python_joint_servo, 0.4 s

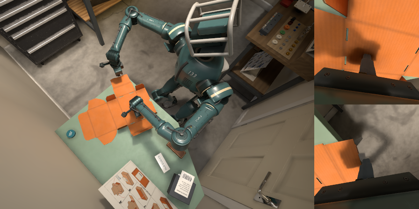R joints 92 56 -101 104 89 -81 49, 451 -270 9, 0 0 -100, -1 -100 0, 0. L joints 101 22 -111 99 98 -68 71, 444 45 15, 2 -8 -100, -3 -100 8, 0. Torso joints 285. Base. Camera 517 336 981, -22 -27 -94, -90 43 8
right.servo_j([1.605, 0.984, -1.755, 1.821, 1.546, -1.415, 0.851])
right.gripper.move(0.000)
left.servo_j([1.761, 0.391, -1.930, 1.720, 1.718, -1.189, 1.245])
left.gripper.move(0.000)
torso.move(0.285)
base.move(0.000, 0.000, 0.000)

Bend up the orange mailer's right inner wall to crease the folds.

right.servo_j([1.589, 0.968, -1.722, 1.779, 1.598, -1.390, 0.807])
left.servo_j([1.738, 0.389, -1.945, 1.716, 1.700, -1.167, 1.244])
torso.move(0.284)
base.move(0.000, 0.000, -0.001)
